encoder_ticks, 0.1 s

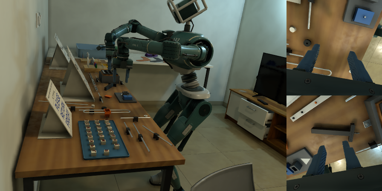R joints 114 48 -122 102 109 -70 62, 460 -225 140, -2 11 -99, -28 -95 -10, 34. L joints 96 38 -95 100 94 -87 -29, 468 152 155, 0 -1 -100, -100 0 0, 59. Torso joints 353. Base. Camera 797 1496 509, -32 -90 -30, -95 30 11
3345,2594,656,3208,3283,1254,2755,34,3140,2485,965,3181,3122,1055,1714,59,353,0,0,2048

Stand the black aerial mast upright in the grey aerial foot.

3332,2596,656,3199,3315,1251,2839,34,3140,2485,965,3181,3122,1055,1714,59,353,0,0,2048
